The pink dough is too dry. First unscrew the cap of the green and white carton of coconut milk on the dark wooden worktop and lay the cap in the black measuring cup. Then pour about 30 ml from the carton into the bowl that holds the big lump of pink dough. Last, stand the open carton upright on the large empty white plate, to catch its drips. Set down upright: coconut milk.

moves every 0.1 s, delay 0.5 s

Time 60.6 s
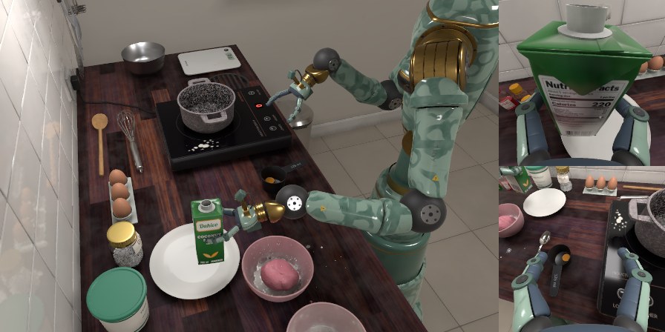C542 R518641464431557455445500584077t500456596i500544597e599650497 L478648375405523477480515597048t500528596i500469597e582642383

L501521501500500500500
L501512500
L502506500
L502502500
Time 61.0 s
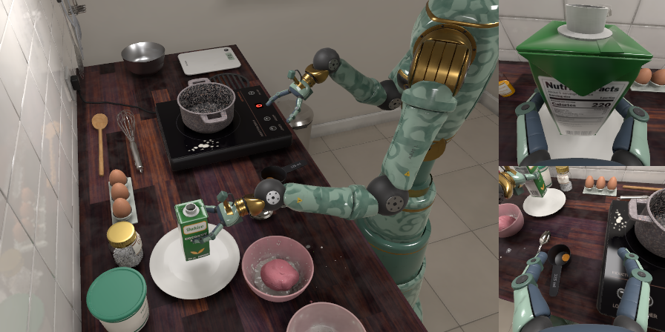C542 R518641464431557455445500584077t500456596i500544597e599650497 L470657381409524468467501594048t500528596i500469597e573650400

hold
hold
hold
L502500501t500487498i500521497
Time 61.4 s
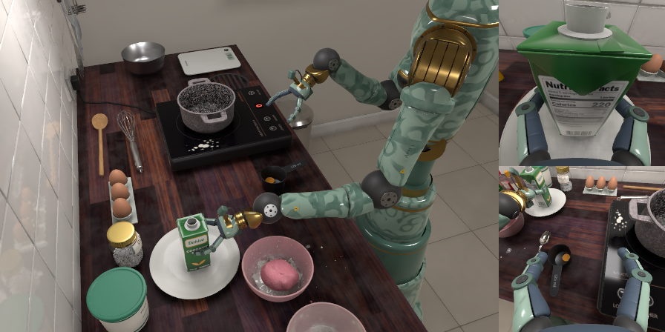C542 R518641464431557455445500584077t500456596i500544597e599650497 L470667381409524467467500594048t500528596i500469597e572651405

Lt500499500i500502500
Lt500502500i500498500
Lt500504500i500497500
Lt500510500i500492500
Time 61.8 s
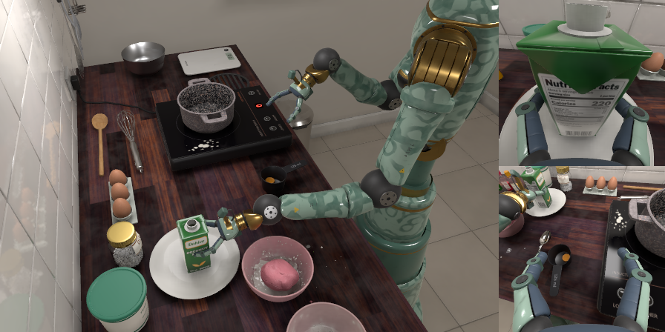C542 R518641464431557455445500584077t500456596i500544597e599650497 L470668381409524467467500594048t500528596i500469597e572651405

Lt500512500i500490500
Lt500508500i500494500
Lt500503500i500499500
hold
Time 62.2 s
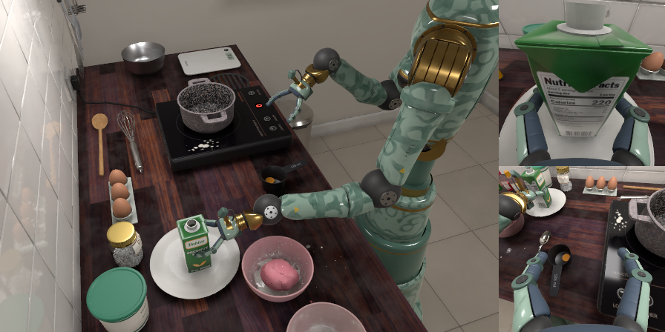C542 R518641464431557455445500584077t500456596i500544597e599650497 L470668381409524468467500594052t500530596i500467597e572651405

Lt500499500
L502498501t500502500i500498500
L506495502
L511491504
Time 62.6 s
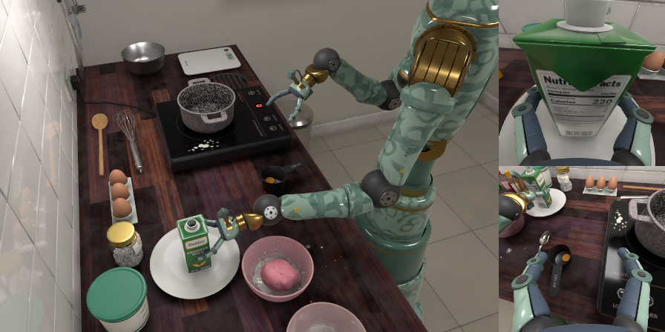C542 R518641464431557455445500584077t500456596i500544597e599650497 L470668381409524467467500594072t500542596i500458597e572651405

L517486506
L523481507501500498500
L527476509502500496500
L529470510503500492500
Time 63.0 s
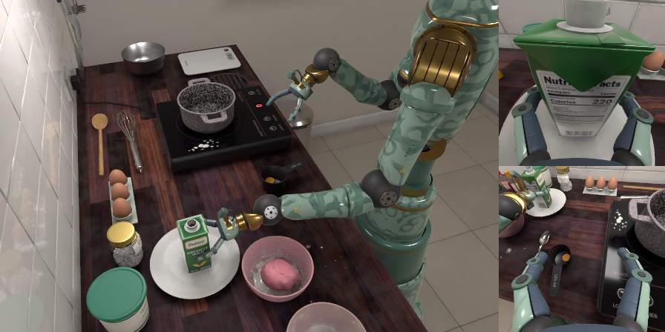C542 R518641464431557455445500584077t500456596i500544597e599650497 L470668381409524467467500594073t500542596i500458597e573651405

L530464510505500487500e514490473
L531461511506500484500e506488472
L530462512505500484500e498489477
L526469510504500486500
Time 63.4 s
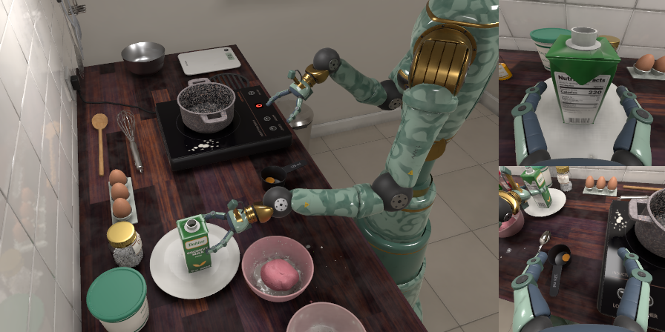C542 R518641464431557455445500584077t500456596i500544597e599650497 L478662384409527468466500594076t500544596i500457597e582652401

L518479506503500490500
L511487503502500494500
hold
hold
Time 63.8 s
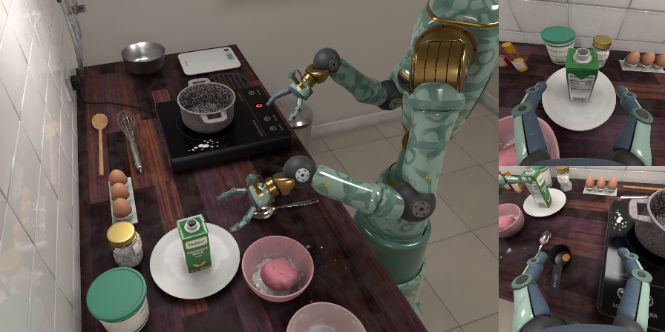C542 R518641463431557455445500583077t500456596i500544597e599650497 L491647388416546470467500594076t500544596i500457597e585648391

hold
hold
hold
hold
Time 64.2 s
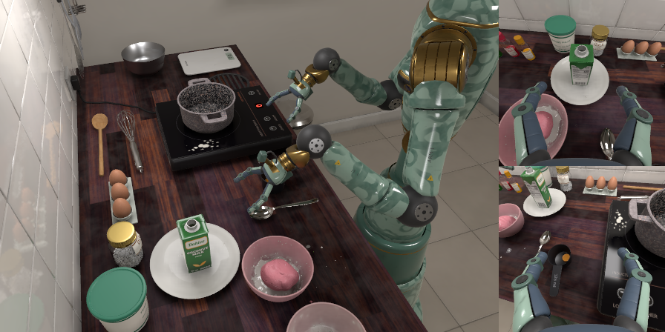C542 R518641464431557455445500584077t500456596i500544597e599650497 L497640391423557473467500594076t500544596i500457597e584646388

hold
hold
hold
hold
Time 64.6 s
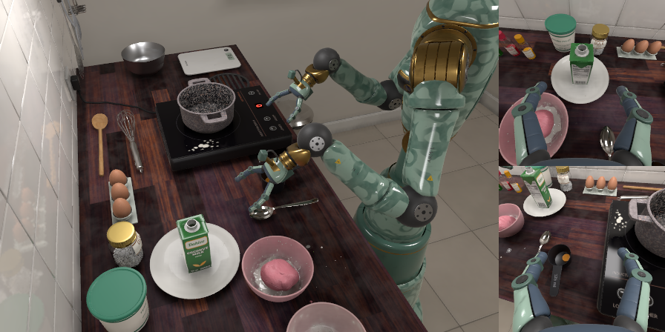C542 R518641464431557455445500584077t500456596i500544597e599650497 L497639391423557473467500594076t500544596i500457597e583646388

hold
hold
hold
hold
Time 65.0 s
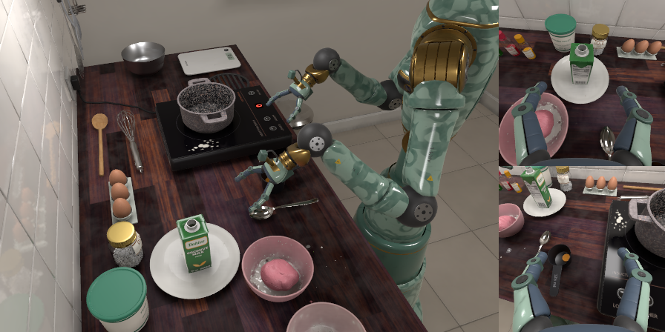C542 R518641464431557455445500584077t500456596i500544597e599650497 L497639391423557473467500594076t500544596i500457597e583646388

hold
hold
hold
hold
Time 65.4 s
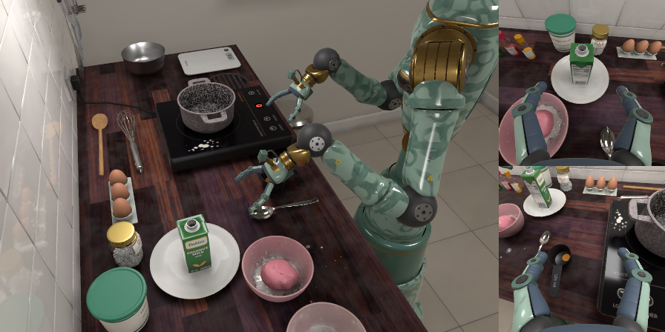C542 R518641464431557455445500584077t500456596i500544597e599650497 L497639391423557473467500594076t500544596i500457597e583646388

hold
hold
hold
hold
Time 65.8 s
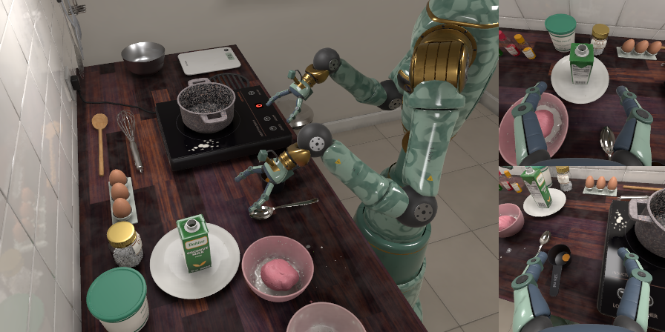C542 R518641464431557455445500584077t500456596i500544597e599650497 L497639391423557473467500594076t500544596i500457597e583646388

hold
hold
hold
hold
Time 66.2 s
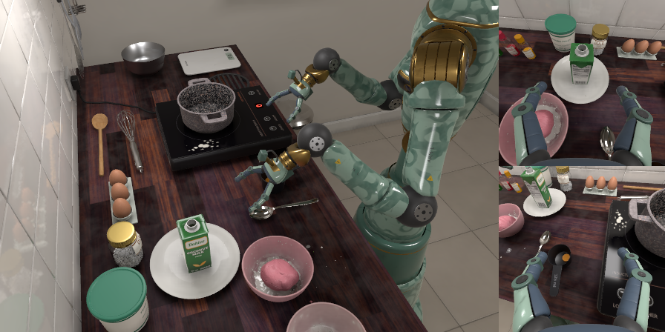C542 R518641464431557455445500584077t500456596i500544597e599650497 L497639391423557473467500594076t500544596i500457597e583646388

hold
hold
hold
hold
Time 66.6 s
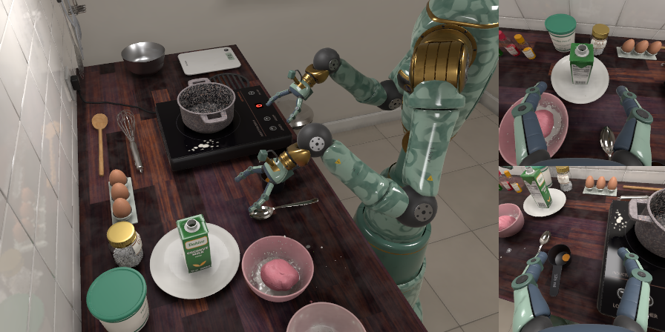C542 R518641464431557455445500584077t500456596i500544597e599650497 L497639391423557473467500594076t500544596i500457597e583646388

hold
hold
hold
hold
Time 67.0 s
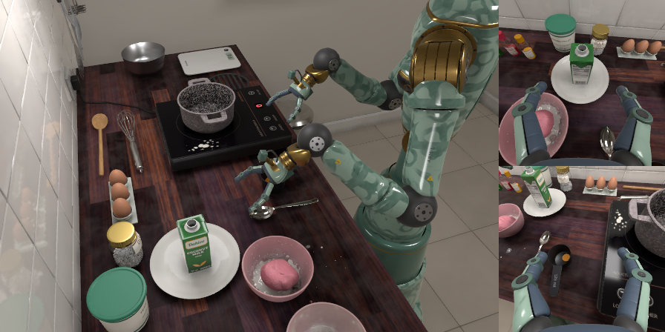C542 R518641464431557455445500584077t500456596i500544597e599650497 L497639391423557473467500594076t500544596i500457597e583646388

done
